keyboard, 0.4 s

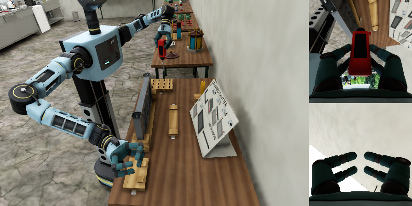R -89 503 355, 72 0 -69, 69 0 72, 13, tips 19 -15 109, 19 15 109, -19 15 109, -19 -15 109. L 18 422 1195, -22 85 -48, 91 0 -41, 35, tips 19 26 130, 19 -26 131, -19 -26 131, -19 26 131. Base. Camera 892, -4 59 81, 100 8 0

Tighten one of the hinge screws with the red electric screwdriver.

R> r1 w1 x1 L> a1 w1 x15 B -18 -27 8.6
